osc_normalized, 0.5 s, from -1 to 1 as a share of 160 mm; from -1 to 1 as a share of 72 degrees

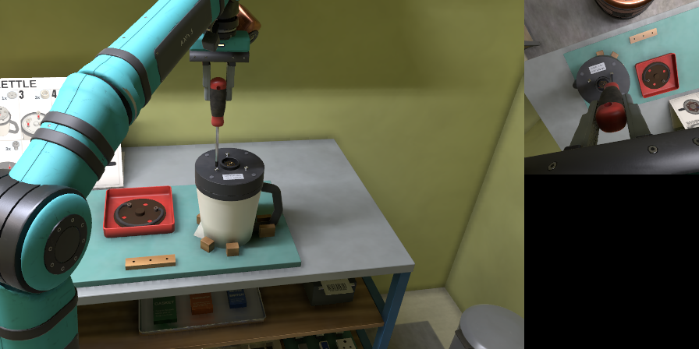R 379 -474 398, 0 0 -100, 47 88 0, 31. Base. Camera -412 10 811, 67 -51 -54, -57 -82 7

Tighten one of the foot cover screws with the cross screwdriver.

[0.003, -0.001, -0.001, -0.003, -0.002, 0.817, 0.61, 0.000, 0.000, 0.000]
